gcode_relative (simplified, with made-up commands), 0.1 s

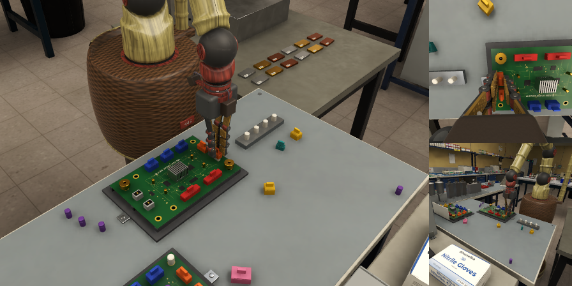R 458 -131 937, 0 0 -100, 0 -100 0, 13. Base. Camera 994 -690 1610, -53 55 -65, 71 70 1

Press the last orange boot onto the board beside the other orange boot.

G91 G1 X0.2 Y0.1 Z-2.6 A0.0 B0.0 C0.0 S0.3
